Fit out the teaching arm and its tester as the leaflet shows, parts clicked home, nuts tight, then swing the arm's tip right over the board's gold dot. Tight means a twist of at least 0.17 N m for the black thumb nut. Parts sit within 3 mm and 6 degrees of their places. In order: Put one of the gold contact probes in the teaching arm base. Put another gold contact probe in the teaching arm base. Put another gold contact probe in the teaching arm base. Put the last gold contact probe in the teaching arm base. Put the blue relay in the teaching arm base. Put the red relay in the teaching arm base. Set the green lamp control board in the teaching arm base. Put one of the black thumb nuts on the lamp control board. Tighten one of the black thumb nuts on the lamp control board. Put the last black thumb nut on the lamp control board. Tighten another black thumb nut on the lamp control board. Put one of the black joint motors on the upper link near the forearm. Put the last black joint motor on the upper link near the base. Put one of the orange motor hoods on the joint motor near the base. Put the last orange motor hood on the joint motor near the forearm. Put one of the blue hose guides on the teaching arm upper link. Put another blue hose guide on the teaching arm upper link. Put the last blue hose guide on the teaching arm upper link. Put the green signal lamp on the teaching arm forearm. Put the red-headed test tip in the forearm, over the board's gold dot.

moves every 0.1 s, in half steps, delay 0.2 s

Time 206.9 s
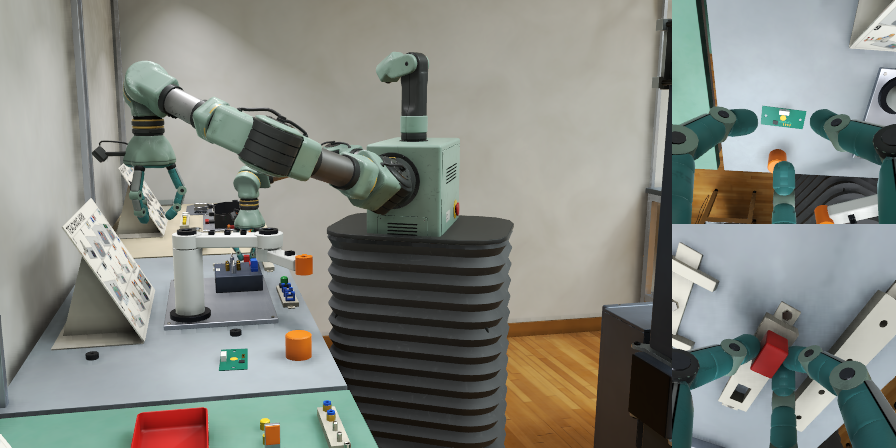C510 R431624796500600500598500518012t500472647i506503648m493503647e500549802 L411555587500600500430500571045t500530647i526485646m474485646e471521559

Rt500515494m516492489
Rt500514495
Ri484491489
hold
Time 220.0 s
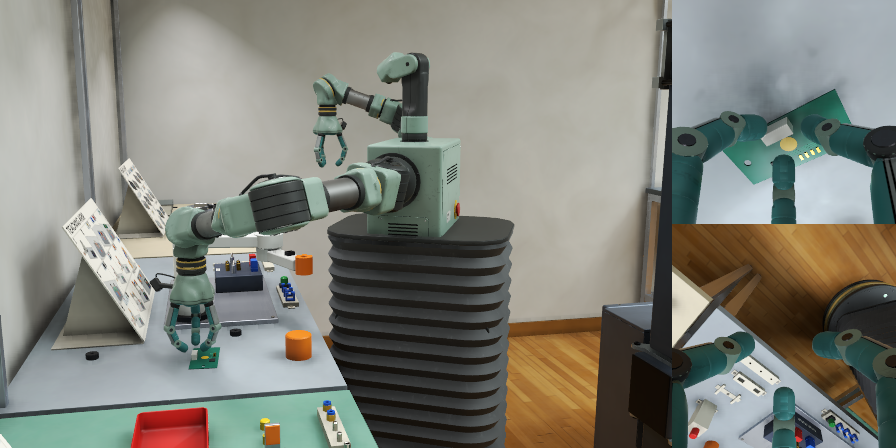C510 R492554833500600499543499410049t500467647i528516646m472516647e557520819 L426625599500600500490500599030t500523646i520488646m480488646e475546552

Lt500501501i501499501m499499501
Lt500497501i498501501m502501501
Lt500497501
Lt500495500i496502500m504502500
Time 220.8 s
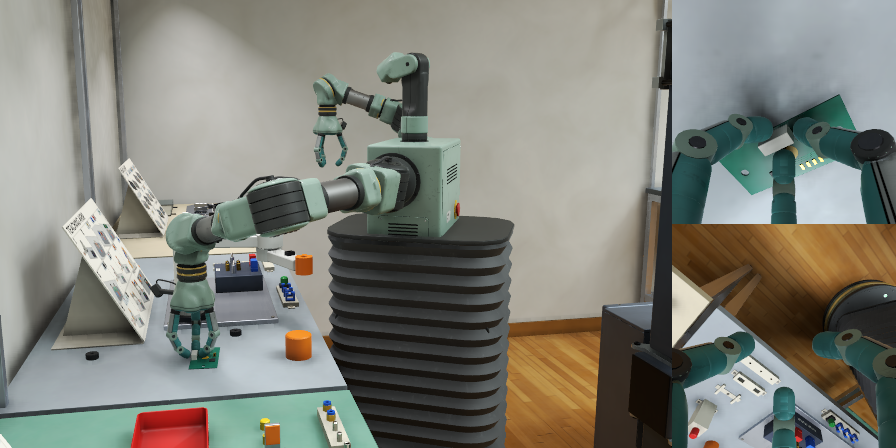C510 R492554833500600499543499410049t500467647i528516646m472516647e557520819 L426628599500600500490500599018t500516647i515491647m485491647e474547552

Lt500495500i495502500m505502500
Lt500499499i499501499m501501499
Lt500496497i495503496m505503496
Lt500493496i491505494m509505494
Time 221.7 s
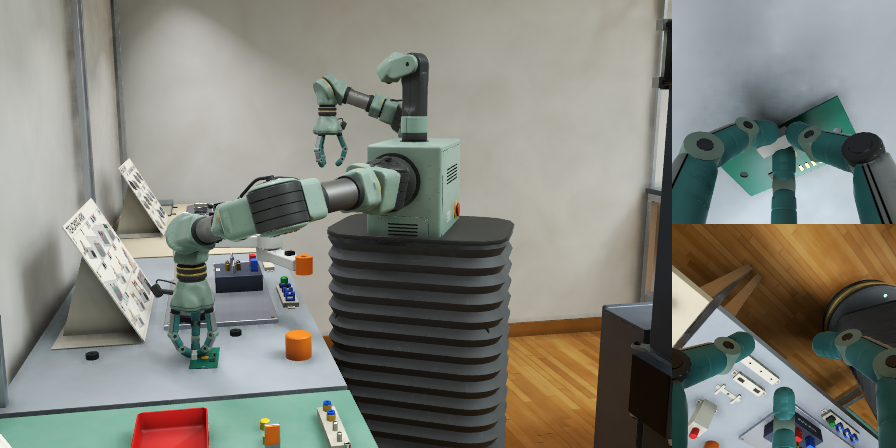C510 R492554833500600499543499410049t500467647i528516646m472516647e557520819 L426628599500600500489500599008t500510646i511493646m489493646e474547552

L498484500
L489468508e490482510
L473454519
L442442542
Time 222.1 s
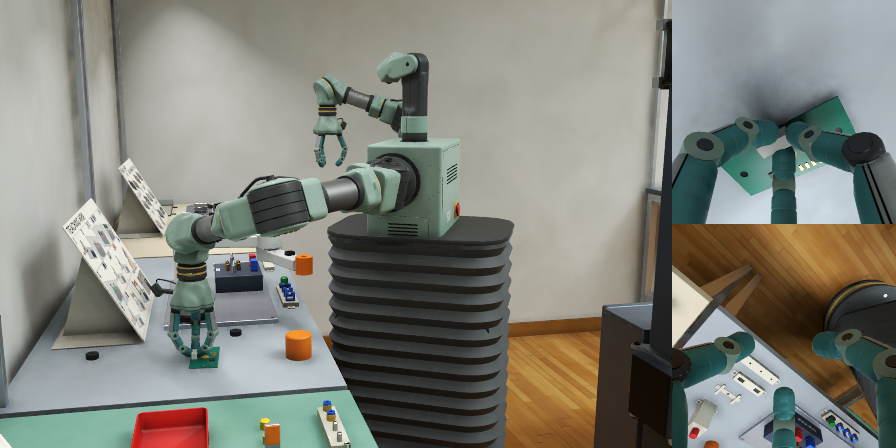C510 R492554833500600499543499410049t500467647i528516646m472516647e557520819 L426627599500600500489500599008t500510646i511493646m489493646e474547552

L412436566
L392436591500498500500
L383440611
L385446625
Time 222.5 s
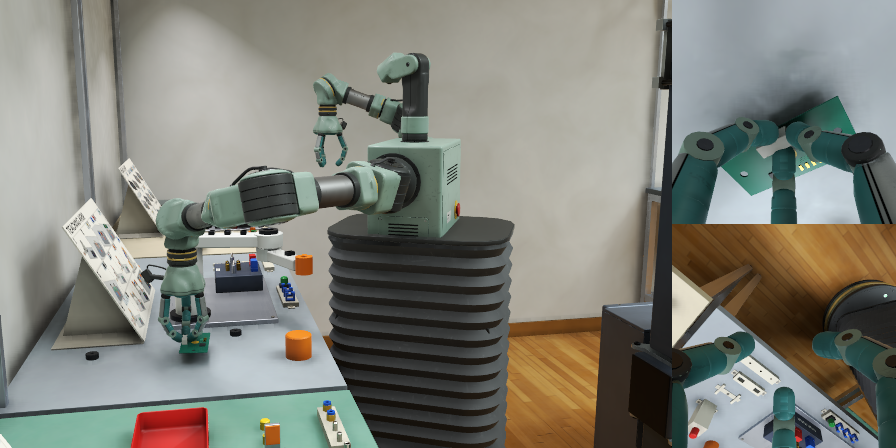C510 R492554833500600499543500410049t500467647i528516646m472516647e557520819 L418619604500600500490500599008t500510646i511493646m489493646e468542557

L391452636500498500500
L401456645
L412460653500496502500
L428464660
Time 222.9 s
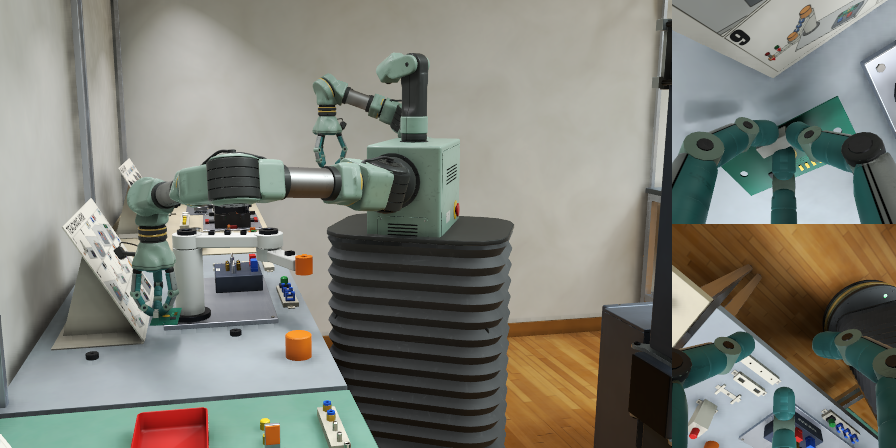C510 R492555833500600499543499410049t500467647i528516646m472516647e557520819 L400611622500600500488500599008t500510646i511493646m489493646e451537576

L443466668500496502500
L462470673
L479472676
L502474676500498502500
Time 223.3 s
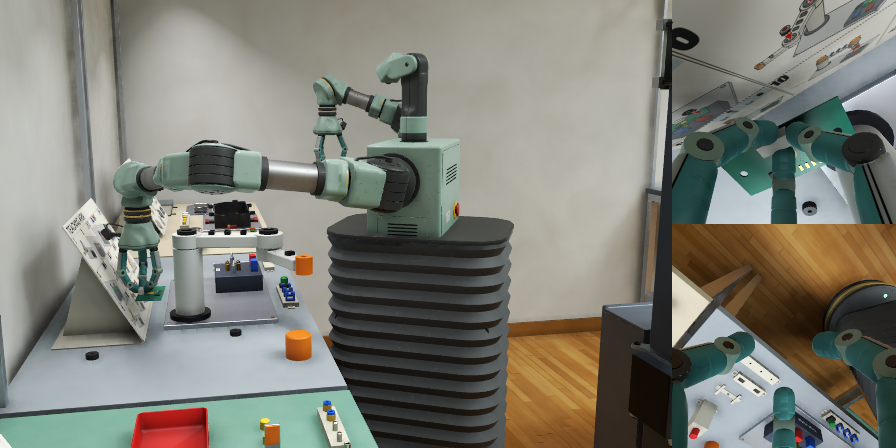C510 R492555833500600499543499410049t500467647i528516646m472516647e557520819 L387605647500600500487500599008t500510646i511493646m489493646e439534600

L522476677500496502500
L542480673
L559484668502496502500
L576488662
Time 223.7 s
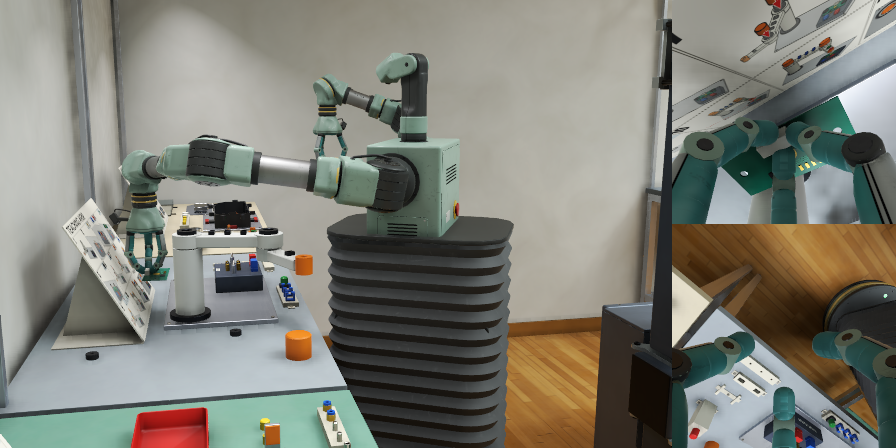C510 R492555834500600499543499410049t500467647i528516646m472516647e557520819 L385602675500600499485501599008t500510646i511493646m489493646e434533624

L591492653
L604494647500498500500
L613498637
L619502626500498500500
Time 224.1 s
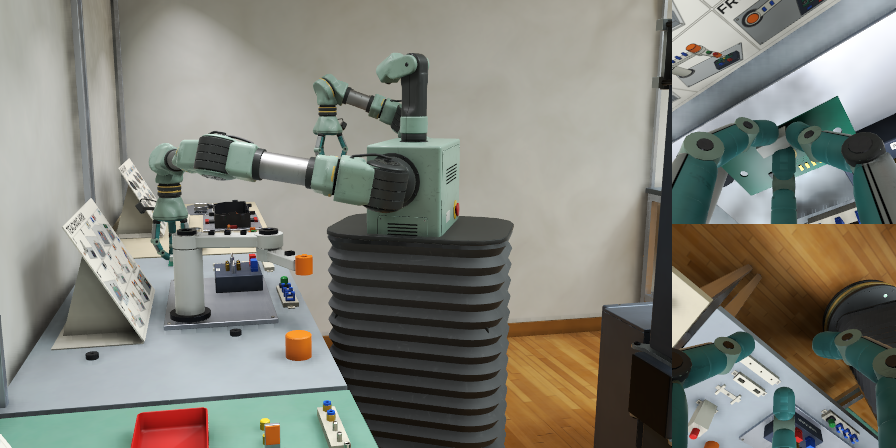C510 R492555834500600499543499410049t500467647i528516646m472516647e557520819 L395600701499600500484500599008t500510646i511493646m489493646e435533643

L618508610502498500500
R501496496 L597512583
L572514555502498500500
L543510529
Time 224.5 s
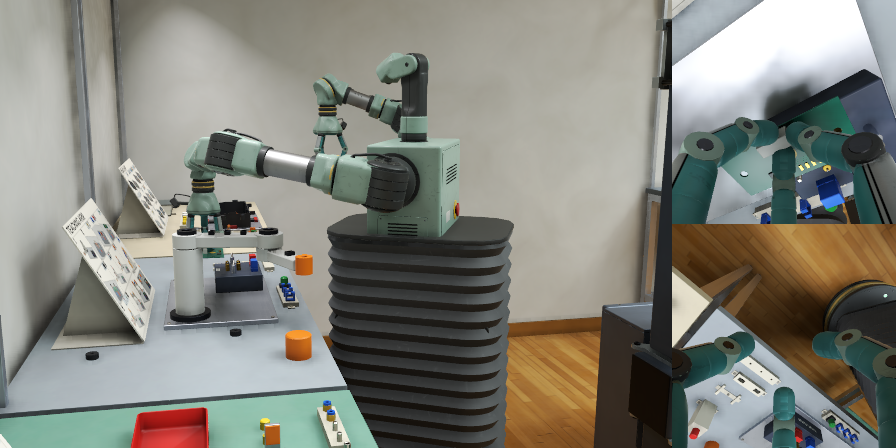C510 R492555834500600499543499410049t500467647i528516646m472516647e557520819 L413600722499600499483500598008t500510646i511493646m489493646e439532657

hold
hold
hold
hold
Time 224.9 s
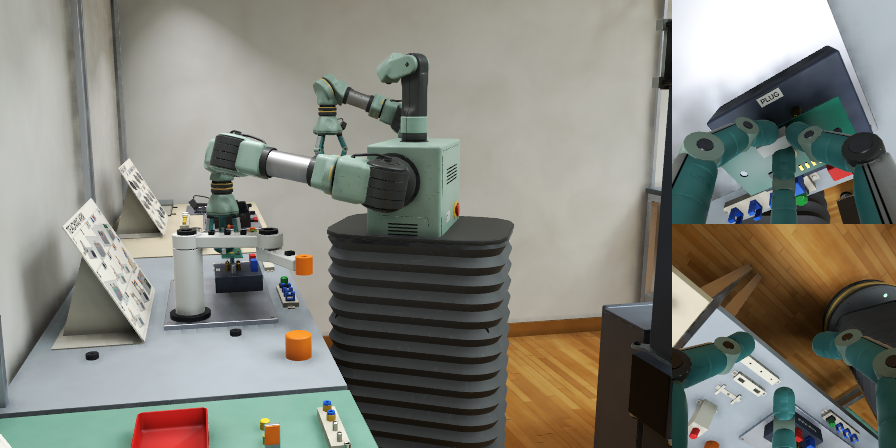C510 R492555833500600499543499410049t500467647i528516646m472516647e557520819 L422602729500600500482500598008t500510646i511493646m489493646e440533661

hold
hold
L501498496
L501496494
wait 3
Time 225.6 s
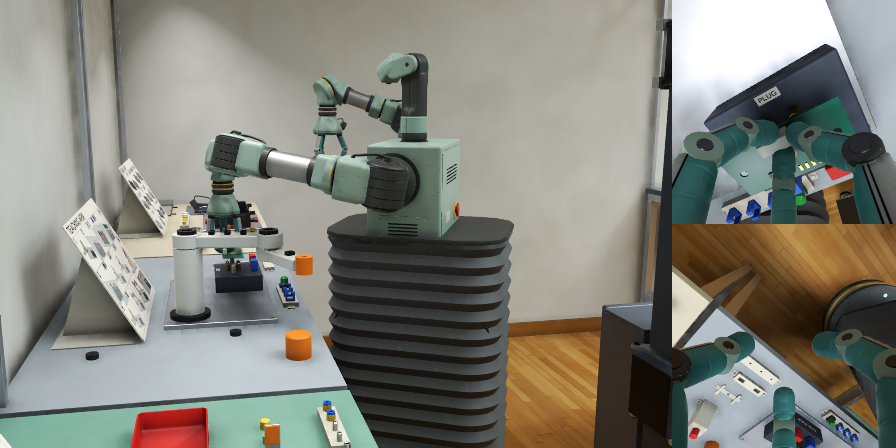C510 R492555833500600499543499410049t500467647i528516646m472516647e557520819 L422603730500600500482500598008t500510646i511493646m489493646e440533661

hold
L502502500498500498500
L502508502495502497500
L502514502
L502516500496502499500
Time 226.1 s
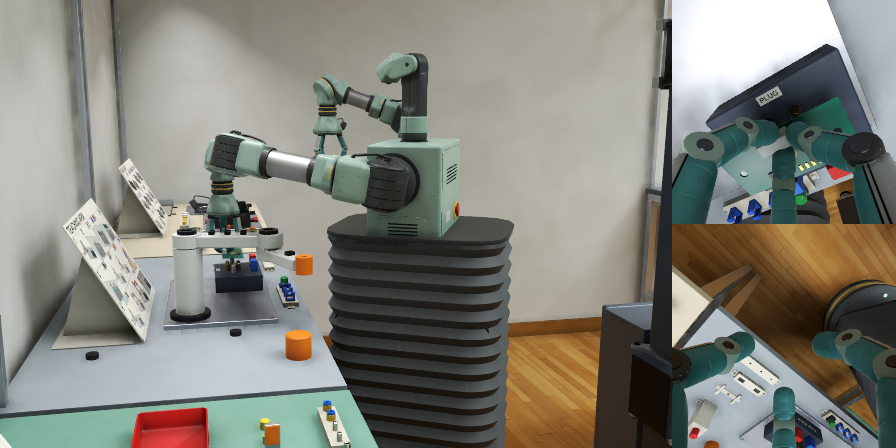C510 R492555833500600499543499410049t500467647i528516646m472516647e557520819 L422603729500600500482500598008t500510646i511493646m489493646e440533661

L502514498
L503512495
hold
hold
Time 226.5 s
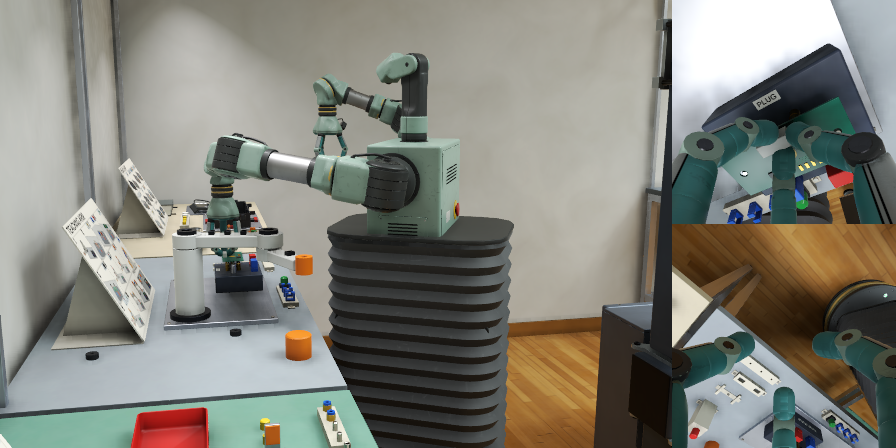C510 R492555834500600499543499410049t500467647i528516646m472516647e557520819 L422605730501600497483503598008t500510646i511493646m489493646e441535664

L502500498
L502498498
hold
hold
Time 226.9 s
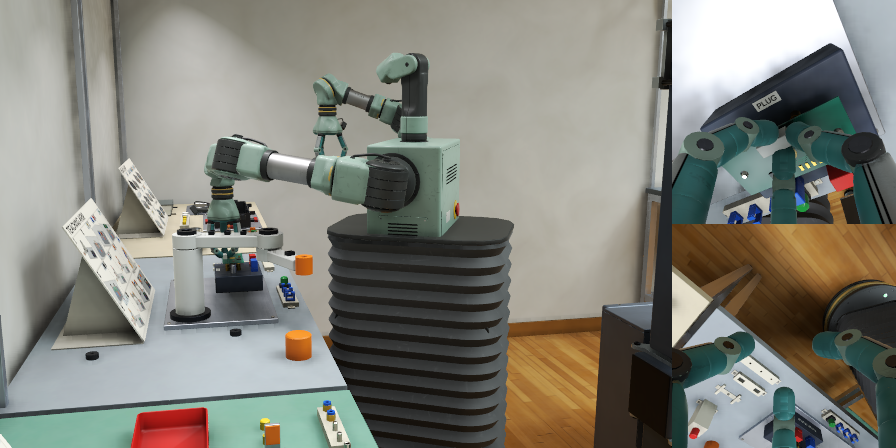C510 R492555833500600499543499410049t500467647i528516646m472516647e557520819 L422606730501600497483503598008t500510646i511493646m489493646e441536664

L502500498t500495498m509503496
L502504498
L502508498
L501508496t500496498i494503497m507503497
Lt500499499i498501499m502501499
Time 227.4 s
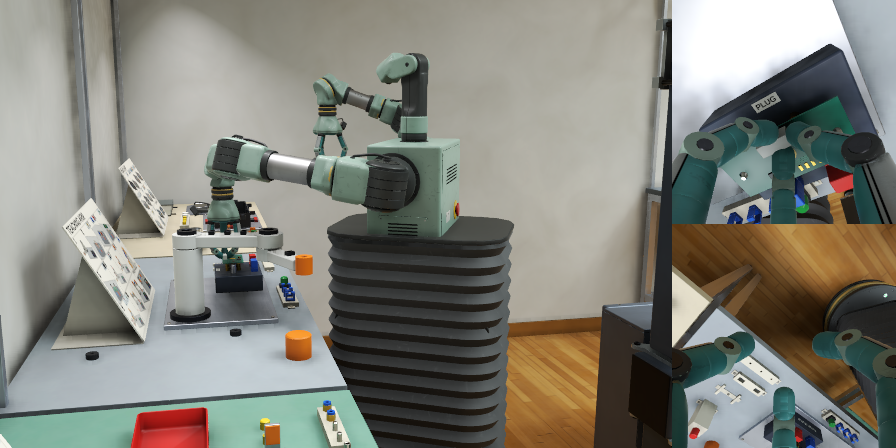C510 R492555833500600499543499410049t500467647i528516646m472516647e557520819 L422607730501600497483503598008t500510646i511493646m489493646e441536664

Lt500501500i501500500m499500500
Lt500502500i502499500m498499500
Lt500503500i503498500m497498500
Lt500504500i503498500m496498500
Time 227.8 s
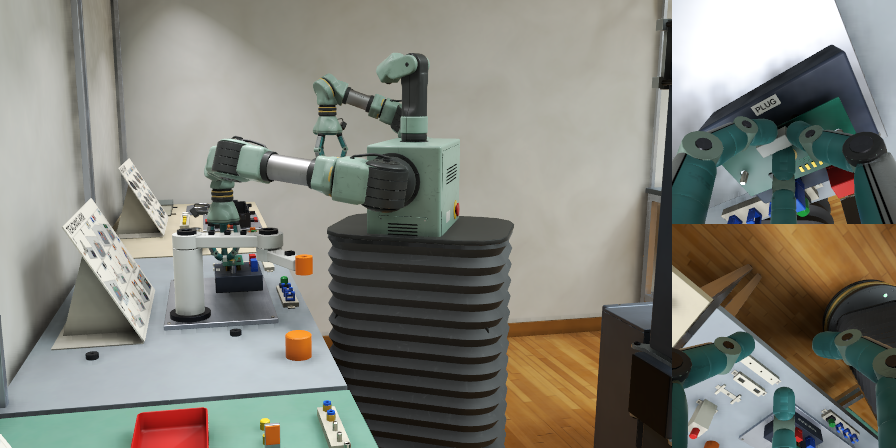C510 R492555833500600499543499410049t500467647i528516646m472516647e557520819 L422608730501600497483503598011t500512646i513493646m488493646e441537664

Lt500510500i506496500m493496500
Li505497500m495497500
Lt500508500
Lt500506500
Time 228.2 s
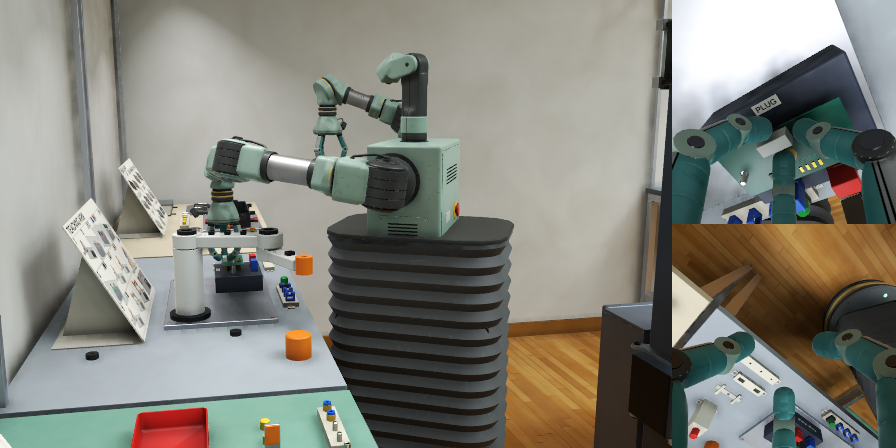C510 R492555833500600499543499410049t500467647i528516646m472516647e557520819 L422608730501600497483503598023t500518646i517490646m483490646e441537664

Lt500504501
L502496498t500501501
hold
Lt500498499i497502499m503502499
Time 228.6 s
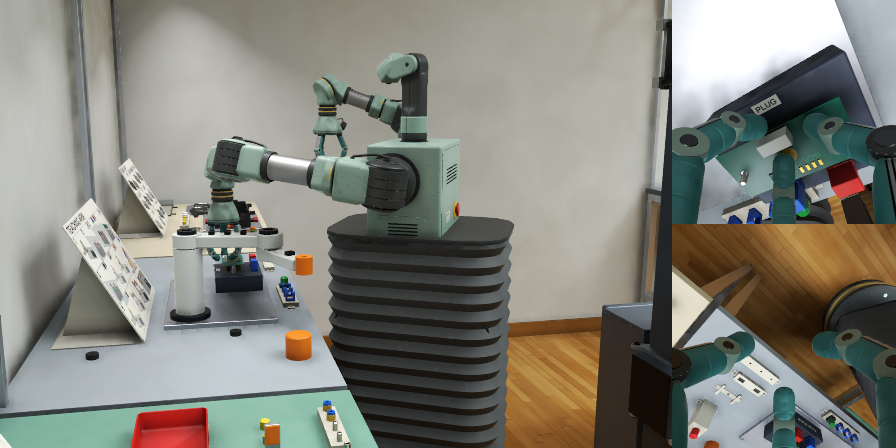C510 R492555833500600499543499410049t500467647i528516646m472516647e557520819 L422608730501600497483503598031t500525646i520488646m481489646e441537664

L504496497t500498500i500500501m499500500
L504490497
L504482497i502499501
L502472498i501500500
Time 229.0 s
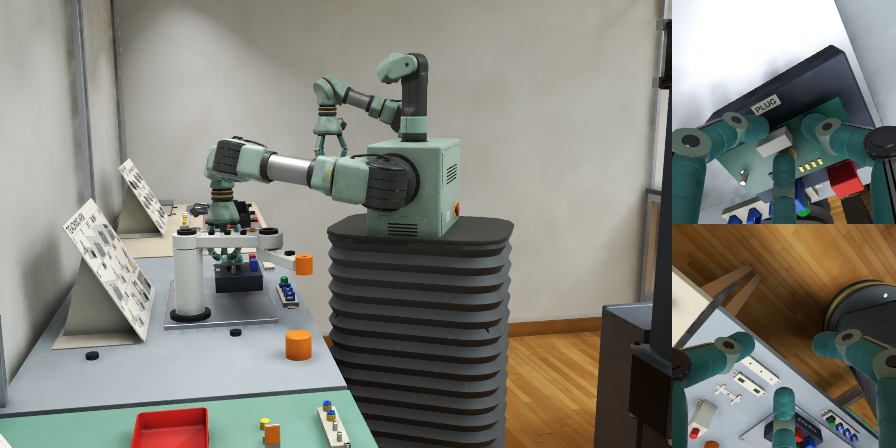C510 R492555834500600499543499410049t500467647i528516646m472516647e557520819 L422608730501600497483503598028t500523646i519489646m481489646e441537664

L501460496t500504500i504498500m496498501
L503440495t500505500i504498500m496497501
L505416493500498500500
L509382482m498499500
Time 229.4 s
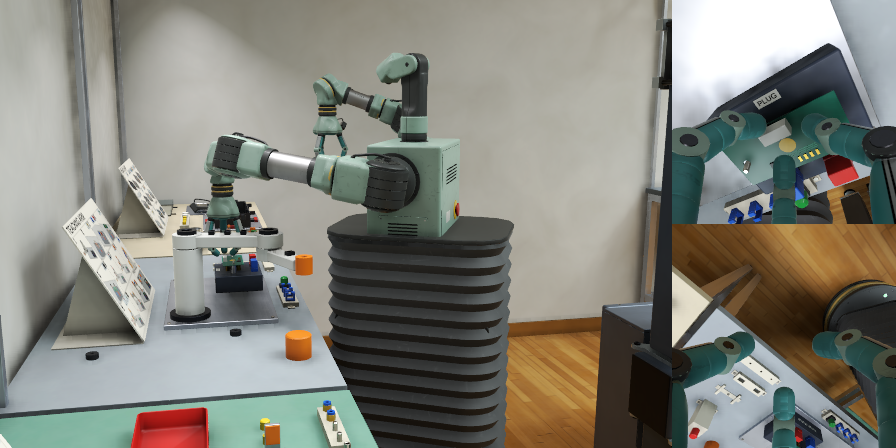C510 R492555833500600499543499410049t500467647i528516646m472516647e557520819 L422604730501600497483503598033t500525647i521488647m478488647e441534664

L517356467500494500500t500501500
L527346443500490500500
L537352417500482500500
L546374387500472500500
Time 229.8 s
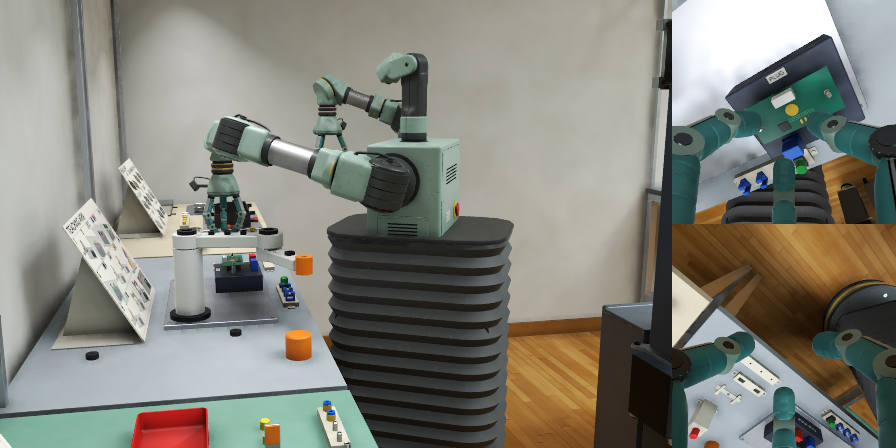C510 R492555834500600499543499410049t500467647i528516646m472516647e557520819 L423586727501600497481503598039t500528647i524486647m476486647e442524662

L552396365500464500500
L555422347500454500500
L557444336500446500500
L556464330500438500500
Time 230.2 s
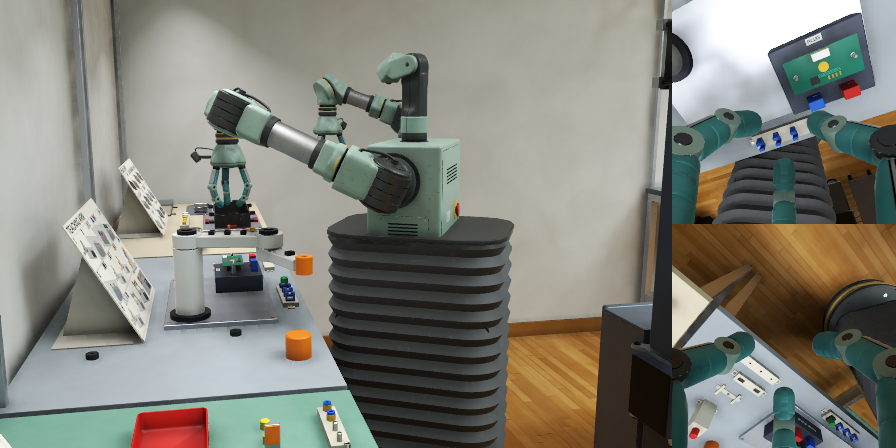C510 R492555833500600499543499410049t500467647i528516646m472516647e557520819 L430567711500600498467502594039t500528647i524486647m476486647e443509645

L556478326500430500500
L553492323500424500500
L549504323500420500500
L545516322500414500500
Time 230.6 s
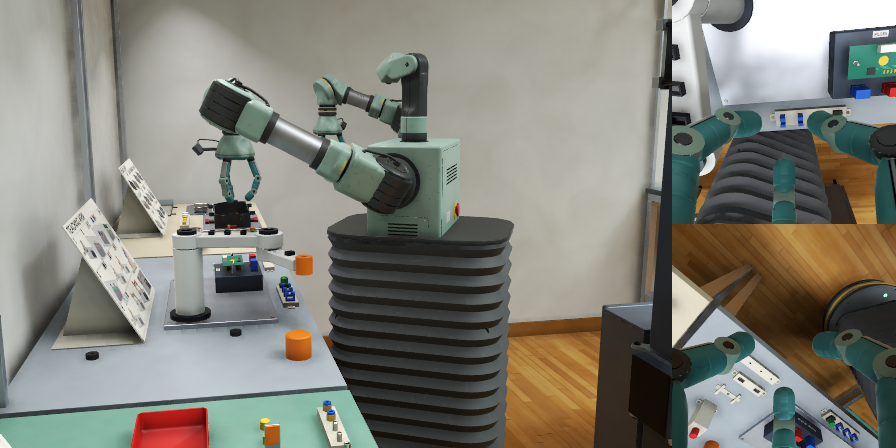C510 R492555833500600499543499410049t500467647i528516646m472516647e557520819 L438561685500600499438501578039t500528647i524486647m476486647e444505619

L541526323500408500500
L537540325500400500500
L532554330500394500500
L520578344500390500500
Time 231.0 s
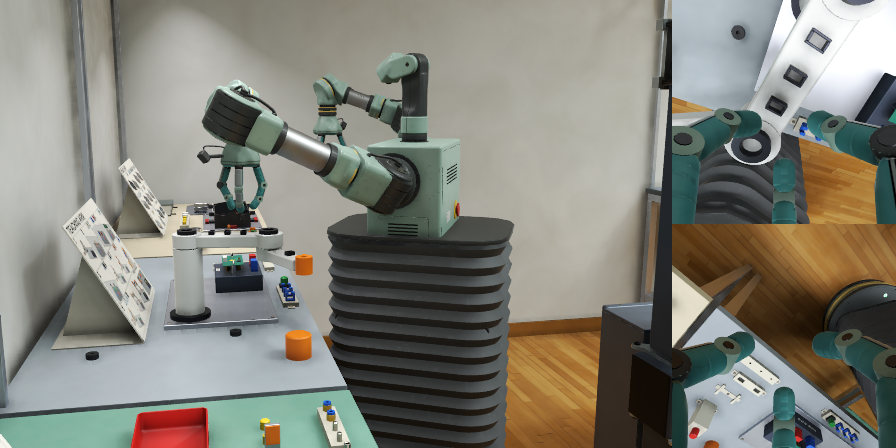C510 R492555833500600499543499410049t500467647i528516646m472516647e557520819 L444563657500600500409500542039t500528647i524486647m476486647e451509591

L508602367500390500500
L494630408500402500500
L483650448498420500500
L477664486498444500500
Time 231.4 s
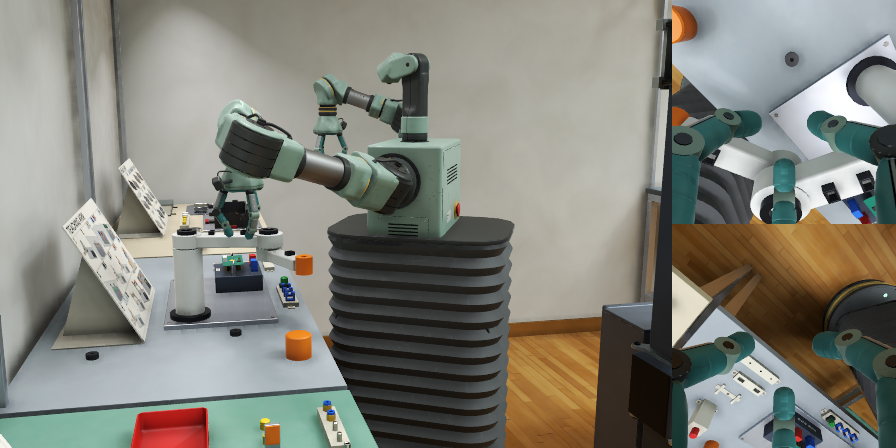C510 R492554833500600499543499410049t500467647i528516646m472516647e557520819 L447575634500600500401500485040t500528647i524486647m476486647e462523567

L475668508498464500500
L481666517500480500500e465566522
L487656516e468564524
L494626511e475552520
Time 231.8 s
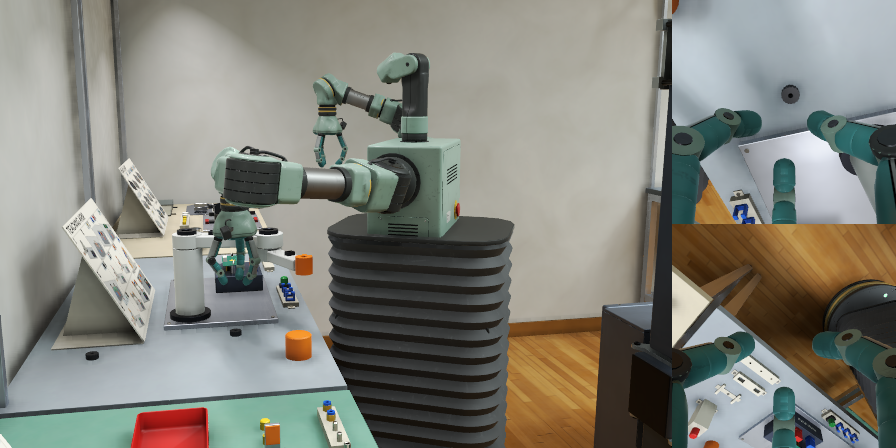C510 R492555833500600499543499410049t500467647i528516646m472516647e556520819 L443601631500600499411500455040t500528647i524486647m476486647e462536563

L499592506e482538515
L500552502
hold
L502508500
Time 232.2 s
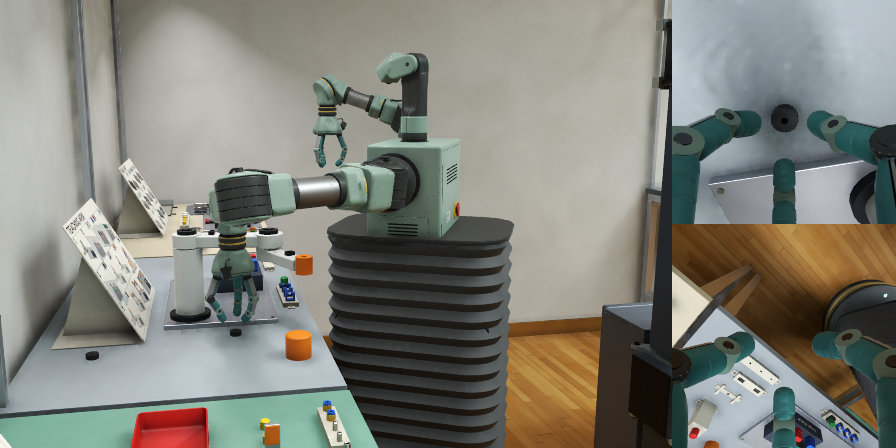C510 R492555833500600499543499410049t500467647i528516646m472516647e557520819 L442621633501600500412500453040t500528647i524486647m476486647e458545566

hold
hold
hold
hold
hold
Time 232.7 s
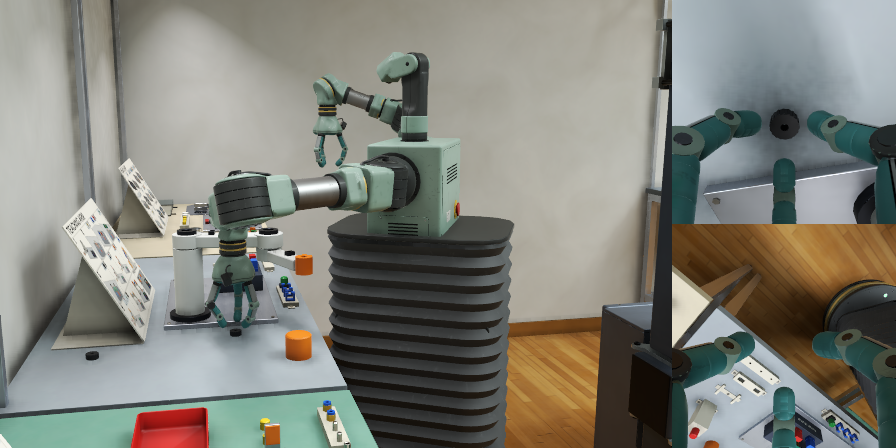C510 R492555833500600499543499410049t500467647i528516646m472516647e557520819 L442623633500600500412500453040t500528647i524486647m476486647e457546567

hold
L500498500
hold
hold
L502498500
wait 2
L504508499t500498499i496502499m503501499
L504518499500498500500t500494498i492504497m507504497
L504528499t500498499i497501499m502501499
L502528500t500496499i495503498m505503498
L502522500t500501501i501500501m499499501
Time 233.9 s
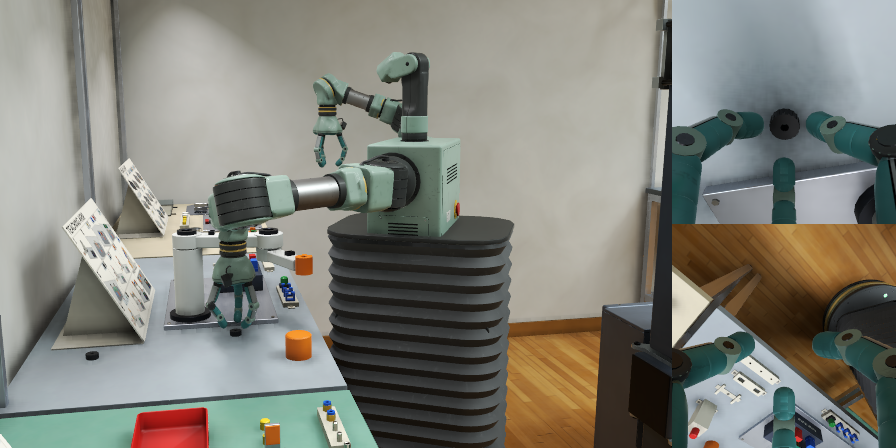C510 R492554833500600499543499410049t500467647i528516646m472516647e557520819 L442624633500600500412500453034t500526646i521488646m478488646e457547567

Lt500498500i497502499m503502500
Lt500502501i504498502m497498502
Lt500498501i499501501m501500501
L502498498t500497501i498501501m502501501
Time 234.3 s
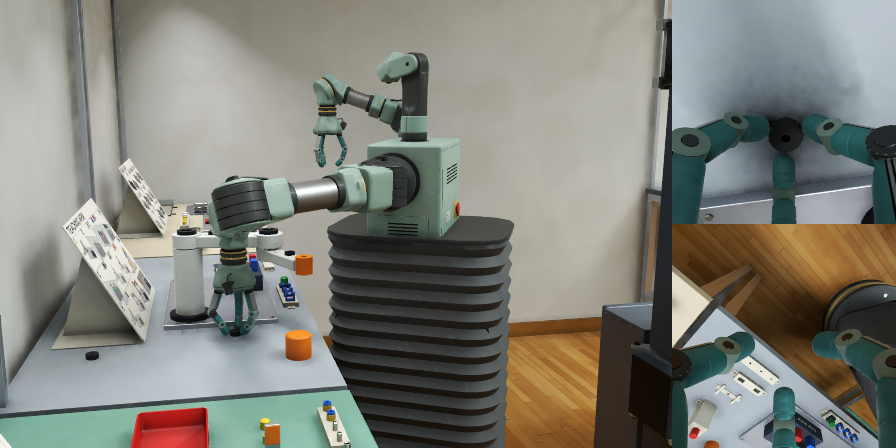C510 R492555833500600499543499410049t500467647i528516646m472516647e557520819 L442628633501600500412500452029t500524646i518490645m481489645e456549568

Lt500496500
Lt500495500i496502500m504502500
Lt500495500i496502500m504503500
Lt500499500i498501500m504503500
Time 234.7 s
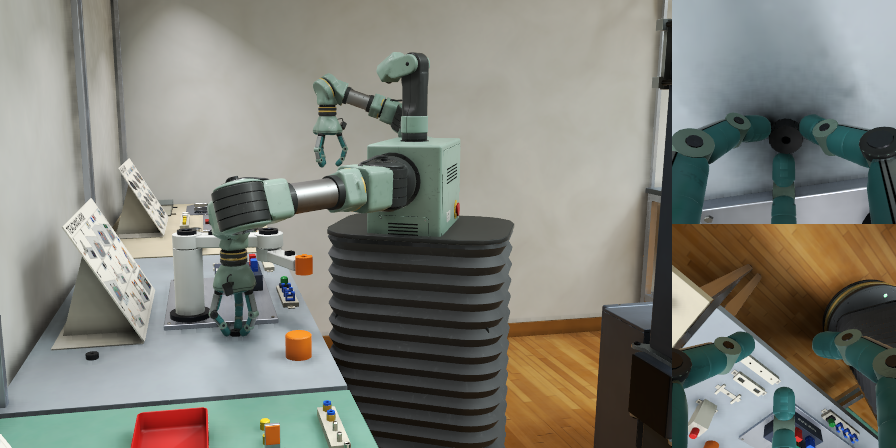C510 R492554833500600499543499410049t500467647i528516646m472516647e557520819 L442628633500600500412500452025t500521647i517490646m482489647e457549568

Lt500498498i497502498m503502498
Lt500494497i493505496m507504496
Lt500490496i489507494m510506494
Lm510506495
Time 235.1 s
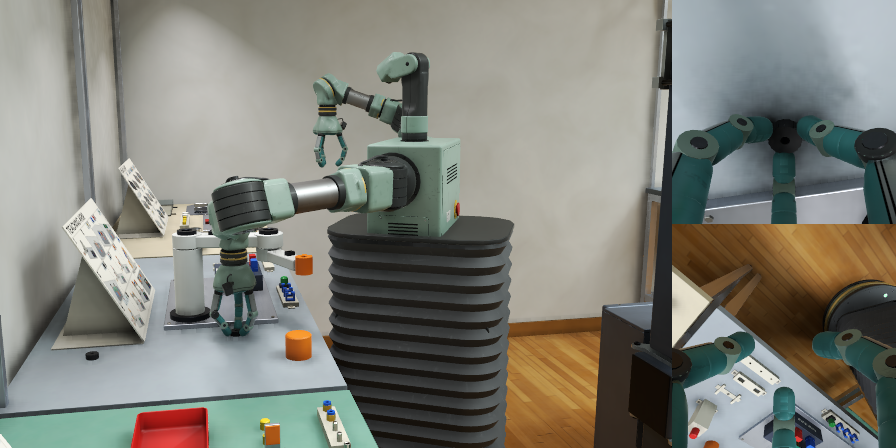C510 R492555833500600499543499410049t500467647i528516646m472516647e557520819 L442628633500600500412500452022t500520647i515491647m484491647e457549568

hold
Lm510505495
hold
hold
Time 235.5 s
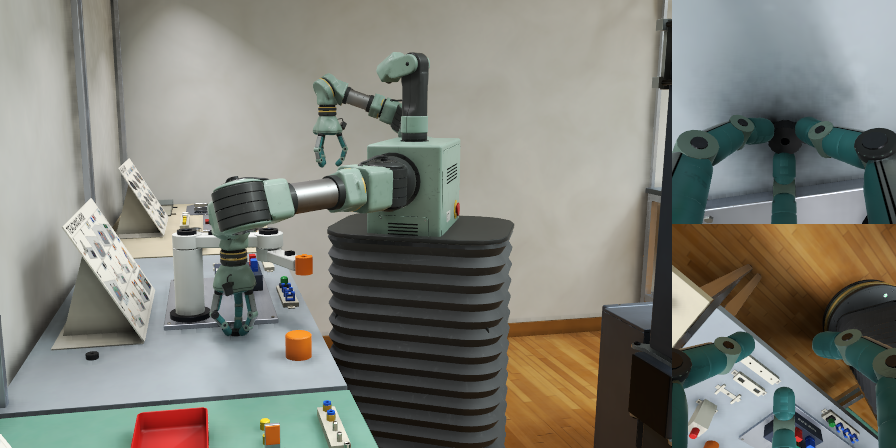C510 R492555833500600499543499410049t500467647i528516646m472516647e557520819 L442628633500600500412500452019t500518646i514491646m484491646e457549568

L502492498
L500482498
L500462500
L500438500
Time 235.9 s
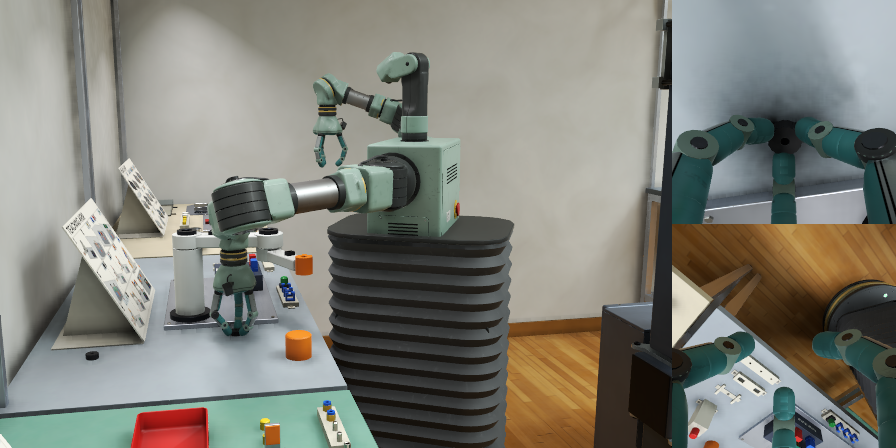C510 R492555833500600499543499410049t500467647i528516646m472516647e557520819 L442628633500600500412500452019t500518646i515491646m484491646e457549568

L498400500
L494364499
L486338500e510426496
L480324501500498500500e507418505
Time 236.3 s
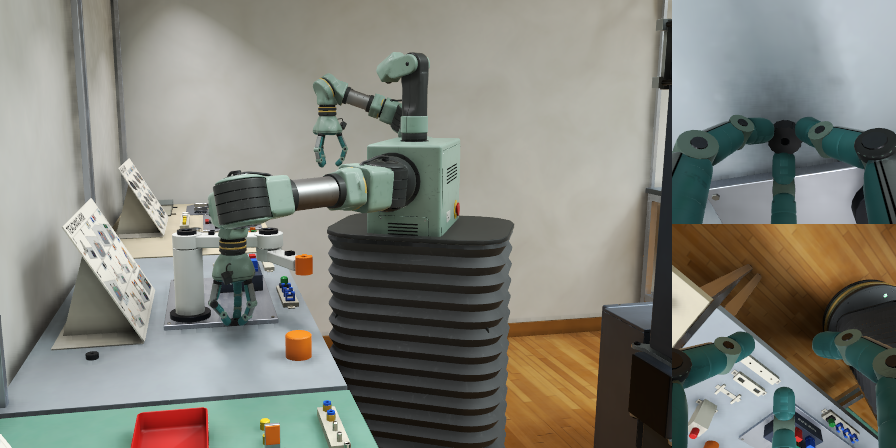C510 R492555833500600499543499410049t500467647i528516646m472516647e557520819 L442620633500600500412500452019t500518646i515491646m484491646e457545567

L468320505500496500500e501414516
L460322513500492500500e495410529
L444330526500488498500
L428342543500480498500
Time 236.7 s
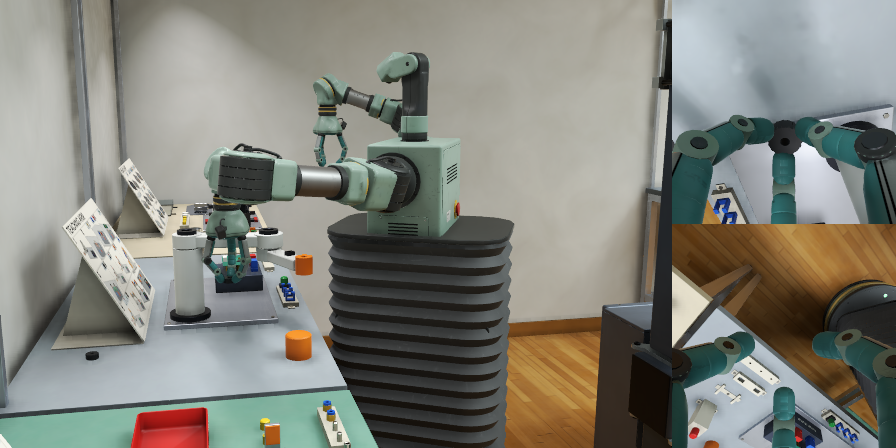C510 R492554833500600499543499410049t500467647i528516646m472516647e557520819 L438594634500600500413500451019t500518646i515491646m484491646e459534566

L413370572500470500500
L403404600500458500500
L406450628500448500500
L415488646500442502500
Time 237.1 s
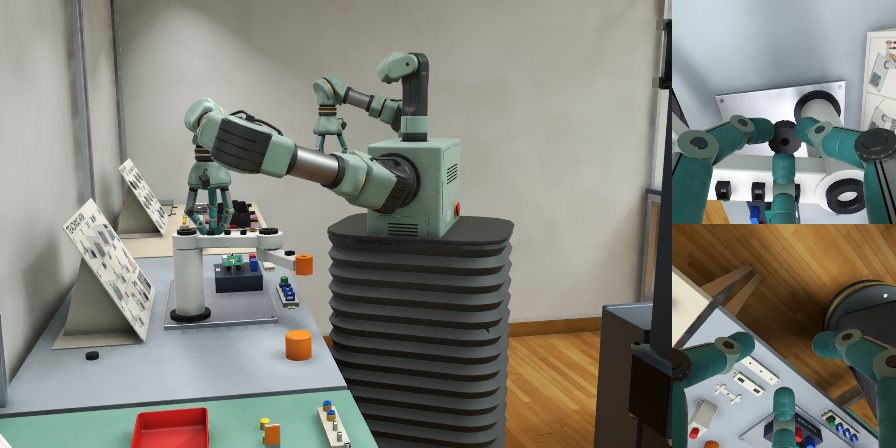C510 R492554833500600499543499410049t500467647i528516646m472516647e557520819 L428569640500600500418500443019t500518646i515491646m484491646e456520575

L433524657500438502500
L453548664500438502500
L473566665500438502500
L491576664500438502500
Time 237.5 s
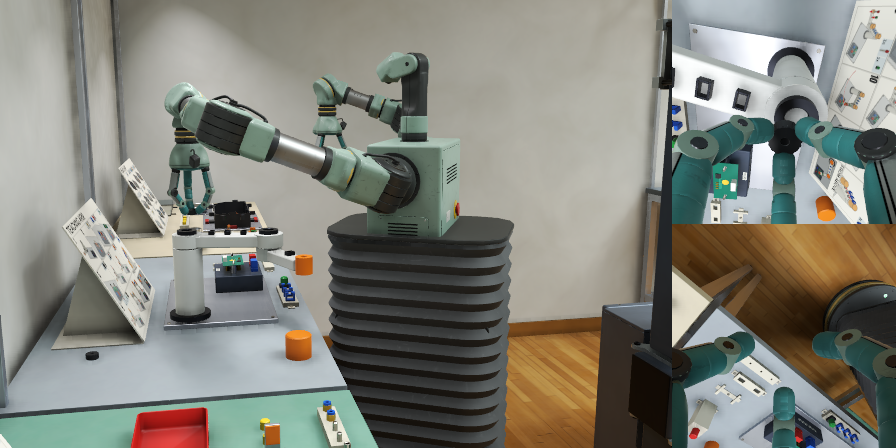C510 R492555833500600499543499410049t500467647i528516646m472516647e557520819 L414564661501600500438500422019t500518646i515491646m484491646e445515598

L511584660500440502500
L528588655502444502500
L549590648502448502500
L568592637502452502500
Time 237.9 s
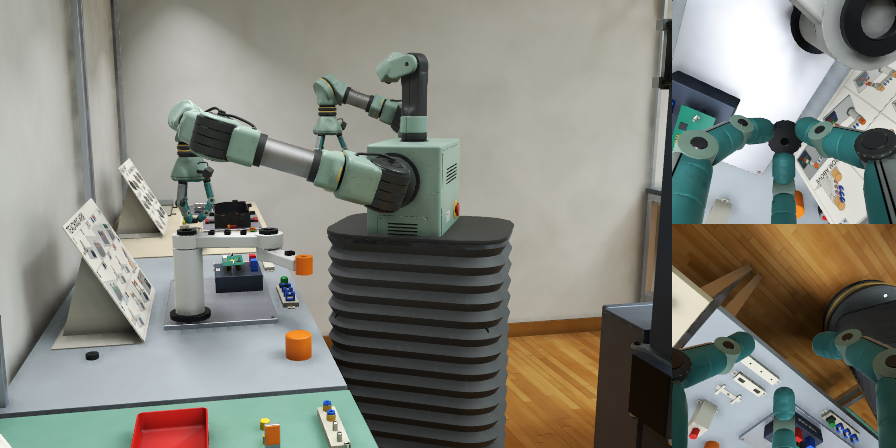C510 R492555834500600499543499410049t500467647i528516646m472516647e557520819 L410575687501600499467499406019t500518646i515491646m484491646e437522622

L583596616502460502500
L589596592502470502500
L575586558502482500500
L552568532502490500500
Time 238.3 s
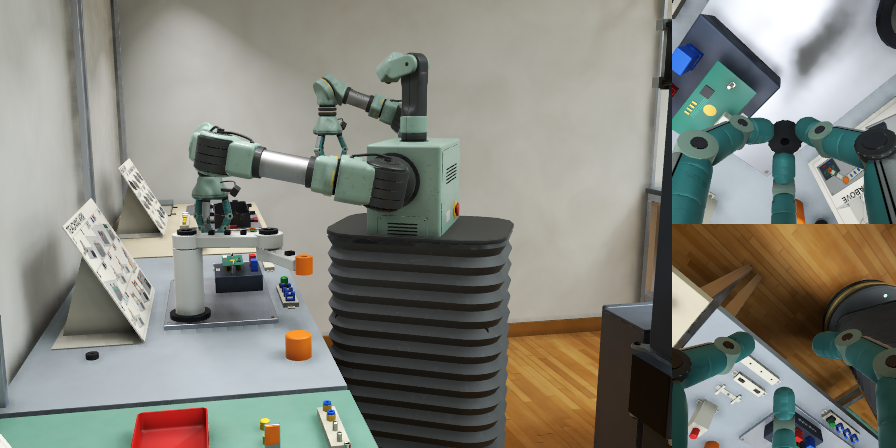C510 R492555834500600499543499410049t500467647i528516646m472516647e557520819 L419590710500600499493499400019t500518646i515491646m485491646e435532641

L528542511
hold
hold
hold
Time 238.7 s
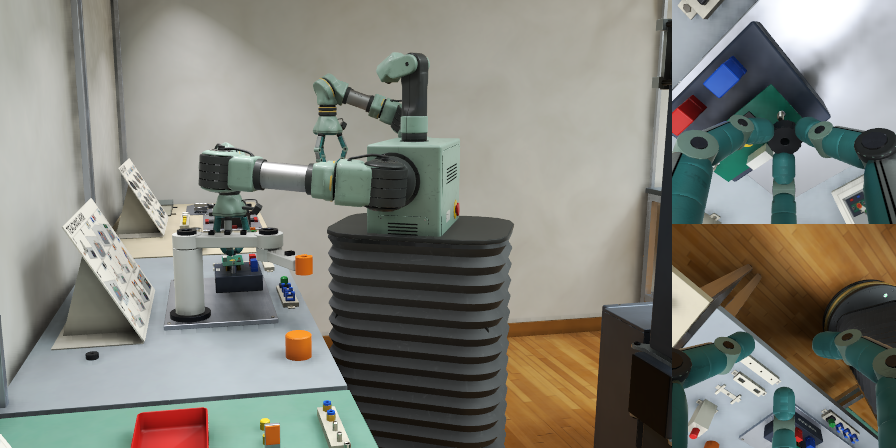C510 R492555834500600499543499410049t500467647i528516646m472516647e557520819 L429602717500600500501500400019t500518646i515491646m485491646e435541647

L502498498
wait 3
L501498496
hold
L501498496
Li491508494m510505495
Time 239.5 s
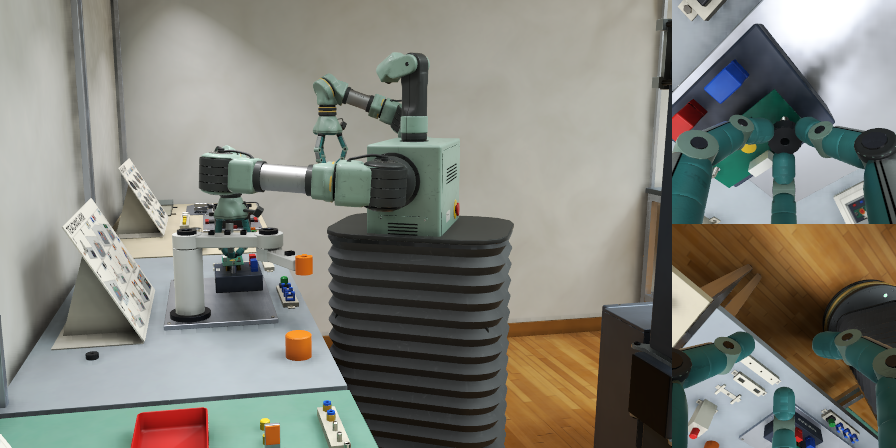C510 R492555833500600499543499410049t500467647i528516646m472516647e557520819 L429603718500600500501500400019t500518646i515491646m485491646e435542647

hold
hold
L504502497500500502500
L506508497498500502500i490506495
L506512497
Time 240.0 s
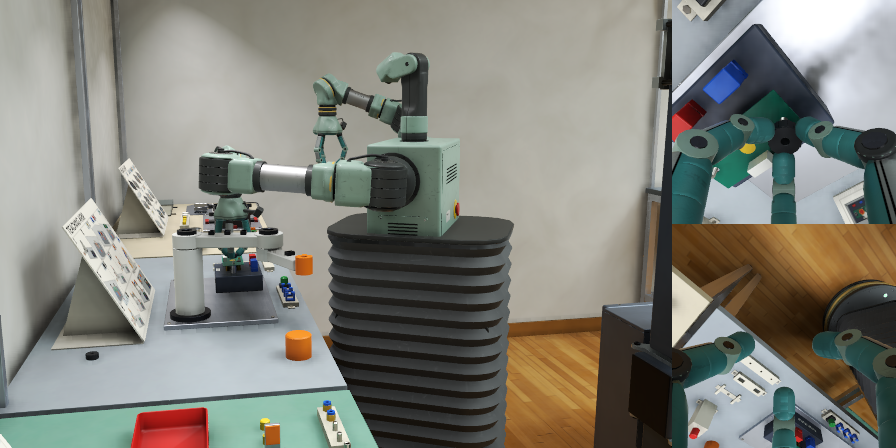C510 R492555833500600499543499410049t500467647i528516646m472516647e557520819 L429603717500600500501500400019t500518646i515492646m485491646e435542647

L506514497
L504514497
L502514498
hold
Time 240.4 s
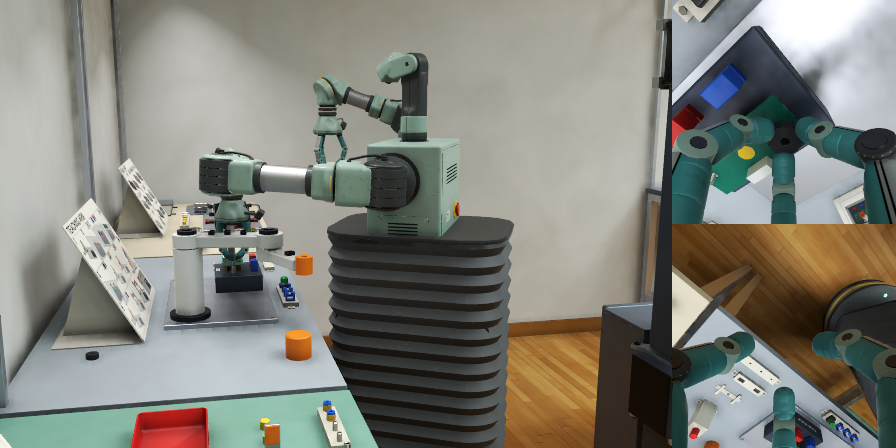C510 R492555833500600499543499410049t500467647i528516646m472516647e557520819 L430605717499600499501499400019t500518646i515492646m485491646e435543647

L502504498
hold
hold
hold
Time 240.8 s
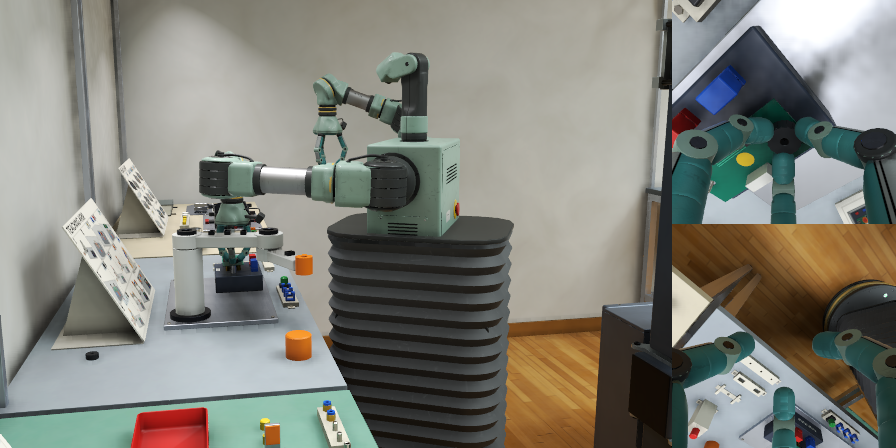C510 R492555834500600499543499410049t500467647i528516646m472516647e557520819 L430607718499600499501499400019t500518646i515491646m485491646e435544647

L501498496500548500500t500491495i489508494m511506494
L503498495502594500500t500490495i488509493m512507494
L503498495502634500500
L501498496502650498500m513506494
L501498496500654500500
